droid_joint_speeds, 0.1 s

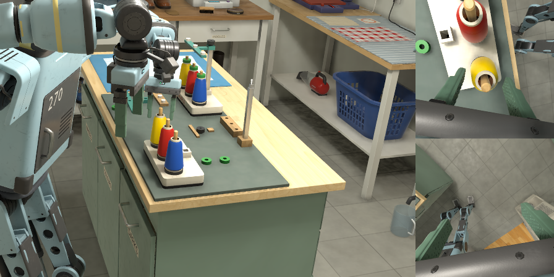R joints -10 130 31 92 -52 94 -159, 401 -407 432, 0 0 -100, 0 -100 0, 110. L joints 106 74 -105 134 -88 70 -27, 313 265 155, 2 -24 -97, -100 -7 0, 60. Torso joints 510. Base. Camera 714 -1513 936, -12 90 -42, 98 17 8

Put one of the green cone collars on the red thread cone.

[0.03, 0.00, 0.01, -0.01, 0.00, 0.01, 0.00, 0.00, 0.56, -0.17, 0.12, -0.19, 0.58, 0.42, -0.23, 0.46, -0.005, 0.000, 0.000, 0.00]
